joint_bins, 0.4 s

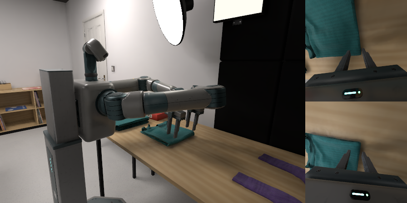R joints 99 44 -101 98 -80 79 -128, 631 -236 76, 0 13 -99, 0 -99 -13, 46. L joints 96 -19 -94 81 98 -92 99, 444 -236 77, -1 13 -99, 0 -99 -13, 46. Torso joints 584. Base. Camera -298 -913 512, 64 74 -22, 76 -65 0

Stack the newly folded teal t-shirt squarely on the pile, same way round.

128 128 128 128 128 128 127 92 128 127 128 126 128 128 127 92 128 128 128 128
